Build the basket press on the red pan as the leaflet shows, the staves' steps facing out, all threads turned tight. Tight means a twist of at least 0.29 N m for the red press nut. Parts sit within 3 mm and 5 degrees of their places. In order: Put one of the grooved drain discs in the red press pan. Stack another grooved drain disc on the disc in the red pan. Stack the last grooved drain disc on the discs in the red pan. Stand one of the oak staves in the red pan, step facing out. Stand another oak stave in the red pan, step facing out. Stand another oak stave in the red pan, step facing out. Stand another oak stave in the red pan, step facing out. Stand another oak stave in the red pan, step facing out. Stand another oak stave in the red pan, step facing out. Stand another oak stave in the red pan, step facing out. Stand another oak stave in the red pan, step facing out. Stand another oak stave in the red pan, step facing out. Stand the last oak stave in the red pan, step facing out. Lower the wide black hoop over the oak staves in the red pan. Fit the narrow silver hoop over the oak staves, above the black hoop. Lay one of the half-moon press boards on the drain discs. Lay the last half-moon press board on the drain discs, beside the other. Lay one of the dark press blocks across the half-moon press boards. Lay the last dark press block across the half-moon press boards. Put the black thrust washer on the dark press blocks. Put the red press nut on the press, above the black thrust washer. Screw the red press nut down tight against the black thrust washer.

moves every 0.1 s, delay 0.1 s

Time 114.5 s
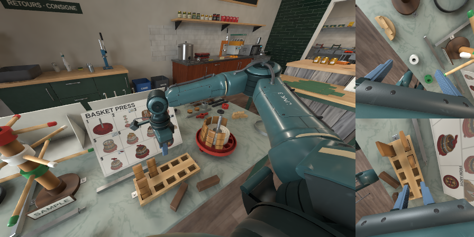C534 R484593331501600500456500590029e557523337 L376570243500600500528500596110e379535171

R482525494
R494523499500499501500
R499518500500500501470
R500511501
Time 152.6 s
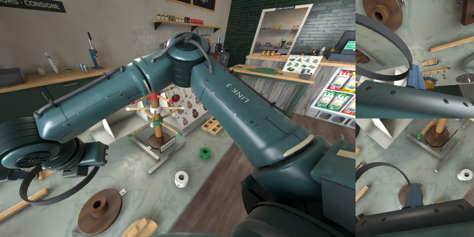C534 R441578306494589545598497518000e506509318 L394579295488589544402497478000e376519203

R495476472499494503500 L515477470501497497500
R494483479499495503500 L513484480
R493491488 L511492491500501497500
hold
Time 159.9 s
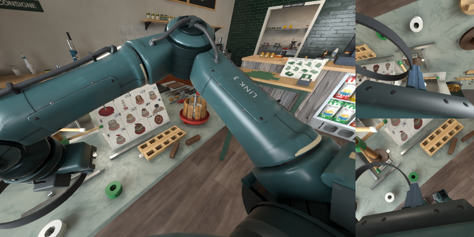C534 R443570296492589545597497524000e506503314 L396571283486589543404498472000e376521189

B503489502
B503489502
B503489501
B503490501
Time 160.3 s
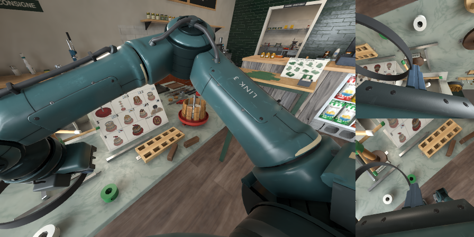C534 R443570296492589545597497524000e506503314 L396571283486589543404498472000e376521189

B503489502
B503489502
B503490501
B502490501
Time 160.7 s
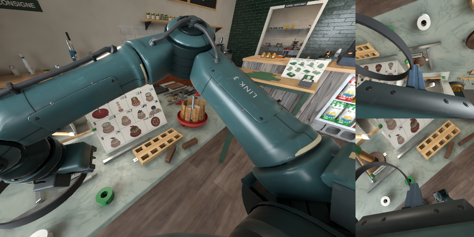C534 R443570296492589545597497524000e506503314 L396571283486589543404498472000e376521189

B502490502
B503490502
B503491501
B502491501
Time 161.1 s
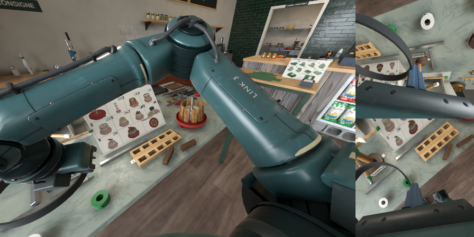C534 R443570296492589545597497524000e506503314 L396571283486589543404498472000e376521189

B502492501
B502492501
B502492501
B502492501
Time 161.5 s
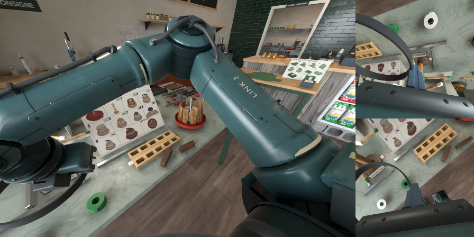C534 R443570296492589545597497524000e506503314 L396571283486589543404498472000e376521189

B502493501
B502494501
B502495501
B501495501
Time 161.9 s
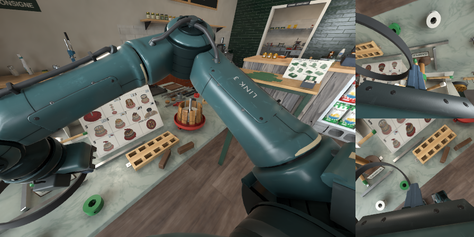C534 R443570296492589545597497524000e506503315 L396571283486589543404498472000e376521189

B501495501
B501496500
B501497500
B501497500
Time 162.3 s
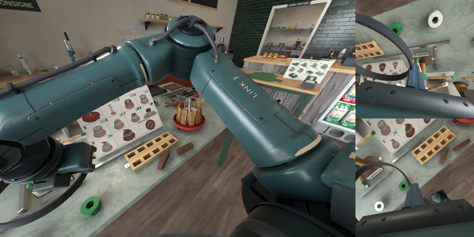C534 R443570296492589545597497524000e506503314 L396571283486589543404498472000e376521189

hold
B501498501
hold
B500499500
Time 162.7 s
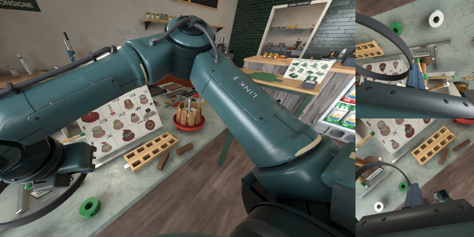C534 R443570296492589545597497524000e506503315 L396571283486589543404498472000e376521189

B501494500
B504486502
B506478503
R493498498499498504500 B507475503
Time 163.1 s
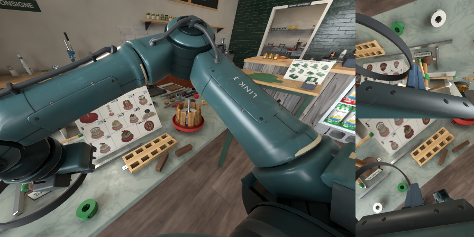C534 R443570296492589545597496524000e506503314 L396571283486589543404498472000e376521189

B506477503
B504484503
hold
B501499500
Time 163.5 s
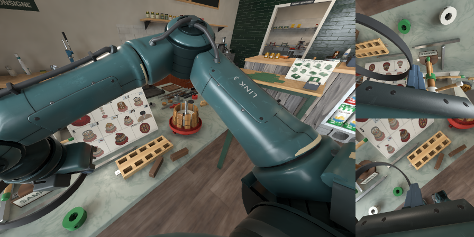C534 R443570296492589545597497524000e506503314 L396571283486589543404498472000e376521189

hold
B500499500
B500498501
B501497501
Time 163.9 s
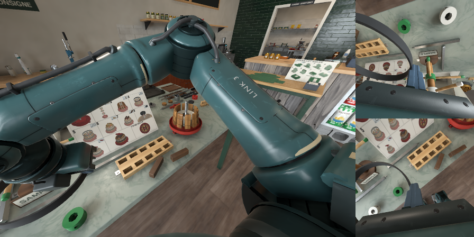C534 R443570296492589545597497524000e506503315 L396571283486589543404498472000e377521189

B501496500
B501495500
B501495501
B502495501
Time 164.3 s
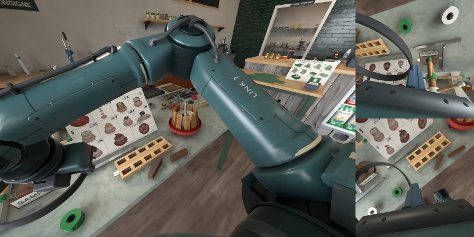C534 R443570296492589545597497524000e506503314 L396571283486589543404498472000e376521189

B502495501
B502494501
B501493501
B502493501
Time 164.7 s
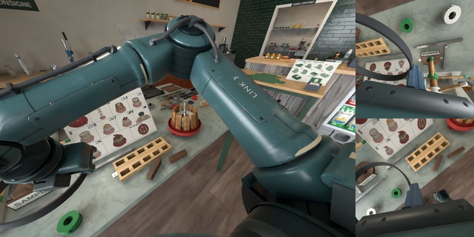C534 R443570296492589545597497524000e506503314 L396571283486589543404498472000e376521189

B502492501
B502492501
B502491501
B503491501
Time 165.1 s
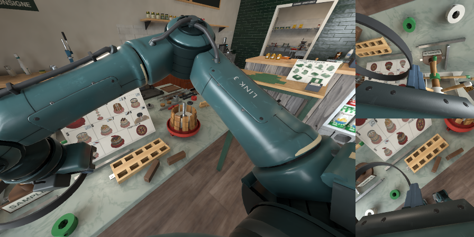C534 R443570296492589545597497524000e506503314 L396571283486589543404498472000e376521189

B503491501
B503491501
B502490502
B502490502
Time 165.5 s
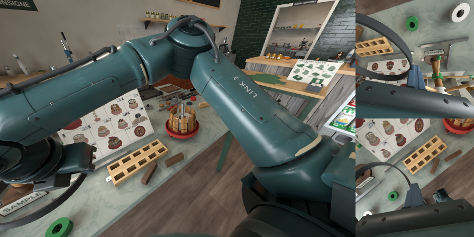C534 R443570296492589545597497524000e506503314 L396571283486589543404498472000e376521189

B503490502
B503489501
B503489501
B503489501
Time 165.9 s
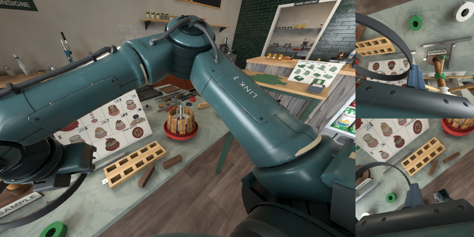C534 R443570296492589545597497524000e506503315 L396571283486589543404498472000e377521189

B503490502
B503489502
B503489502
B503489501
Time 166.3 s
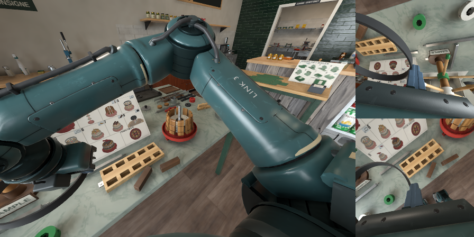C534 R443570296492589545597497524000e506503314 L396571283486589543404498472000e376521189

B503490501
B503489501
B503489502
B503490502
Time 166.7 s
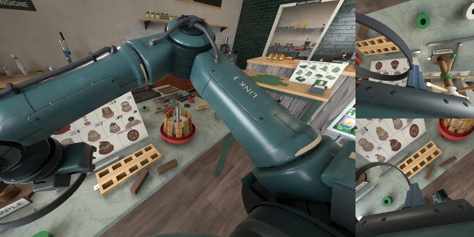C534 R443570296492589545597497524000e506503314 L396571283486589543404498472000e376521189

B503490502
B502490501
B502490501
B502491501
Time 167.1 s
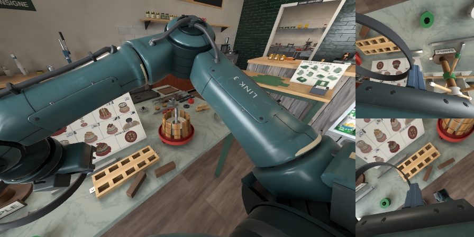C534 R443570296492589545597497524000e506503314 L396571283486589543404498472000e376521189

B503491501
B503492501
B502492501
B502492501
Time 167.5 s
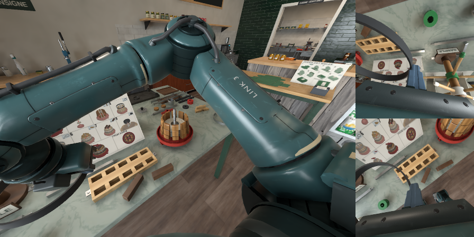C534 R443570296492589545597497524000e506503314 L396571283486589543404498472000e376521189

B502493501
B502493501
B502494501
B501494501
